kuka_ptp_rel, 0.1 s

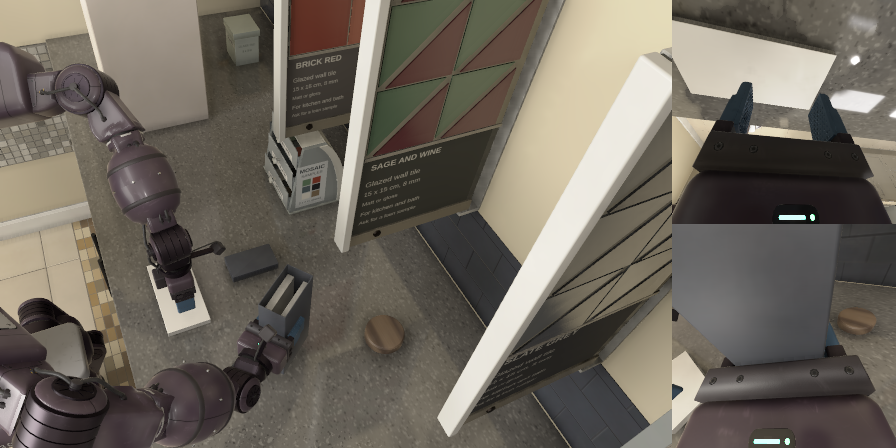R joints 85 82 -118 93 -102 -46 17, 669 -395 1074, 79 62 -1, 62 -79 1, 58. L joints 114 5 -110 77 -63 55 -97, 503 -193 982, 1 1 -100, 0 -100 -1, 70. Torso joints 260. Camera 429 -949 2077, 34 56 -76, 90 -42 9

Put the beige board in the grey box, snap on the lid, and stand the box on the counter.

R: PTP_REL {A1 -0.01, A2 -0.07, A3 0.01, A4 -0.06, A5 0.01, A6 0.01, A7 0.02}
R: GRIP(48.5)
L: PTP_REL {A1 -0.14, A2 -0.10, A3 -0.06, A4 -0.08, A5 -0.08, A6 -0.07, A7 0.04}
